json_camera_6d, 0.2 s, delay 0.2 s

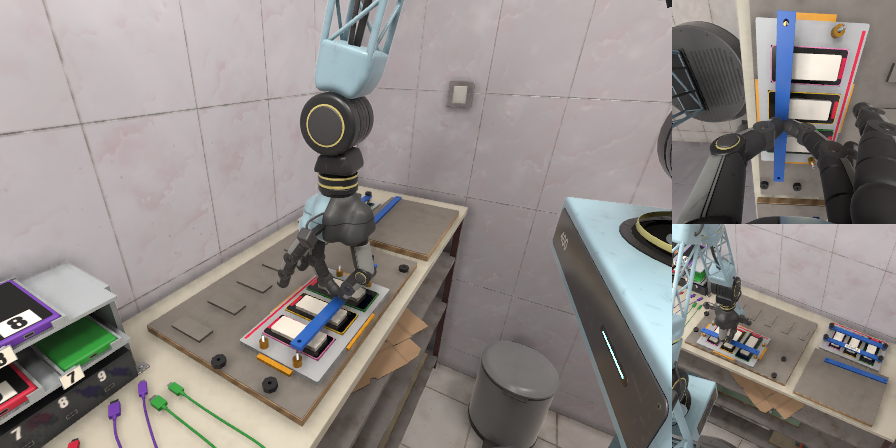R 5 108 595, 1 90 43, -85 -22 47, 0, tips 0 -12 176, 30 98 175, 0 8 179, -30 101 174. Camera 447, 1 -90 -43
{"arm": {"position": [0.005, 0.108, 0.595], "rotation": [-0.521, 0.370, -0.769, -0.853, -0.219, 0.473], "gripper": 0.000, "thumb": [0.000, -0.012, 0.176], "index": [0.030, 0.098, 0.175], "middle": [0.000, 0.008, 0.179], "ring": [-0.030, 0.101, 0.174]}}

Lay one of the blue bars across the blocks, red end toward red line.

{"arm": {"position": [0.001, 0.113, 0.592], "rotation": [-0.521, 0.363, -0.772, -0.853, -0.221, 0.472], "gripper": 0.000, "thumb": [0.000, 0.003, 0.169], "index": [0.030, 0.098, 0.175], "middle": [0.000, -0.016, 0.166], "ring": [-0.030, 0.108, 0.170]}}
